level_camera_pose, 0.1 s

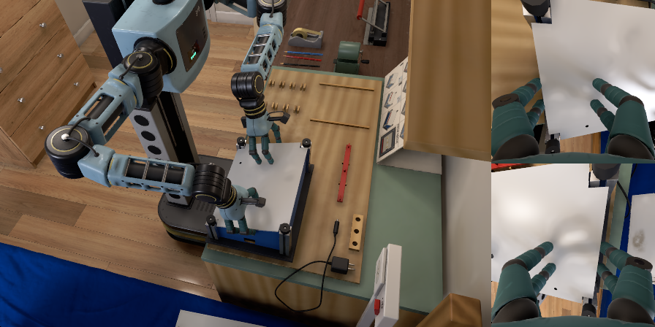R -69 868 493, 31 94 16, -21 24 -95, 63, tips 19 -36 131, 19 43 130, -19 43 130, -19 -36 131. L -10 866 699, 19 94 -27, -31 -20 -93, 69, tips 19 35 131, 19 -50 131, -19 -51 131, -19 36 131. Base. Camera 1793, -7 79 61, 100 9 0
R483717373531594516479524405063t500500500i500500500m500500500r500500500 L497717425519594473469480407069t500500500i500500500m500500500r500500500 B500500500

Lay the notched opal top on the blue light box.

R483718374530594517480524405047i500489500m500489500 L497718424518594472468479407054i500512501m500513501
